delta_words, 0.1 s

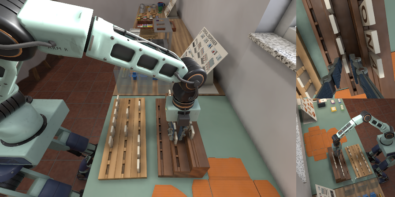R 100 479 296, 1 100 0, 100 -1 -2, 22. Base. Camera 580, -1 69 73, 100 2 0

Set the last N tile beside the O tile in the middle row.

R up 4 B500500500
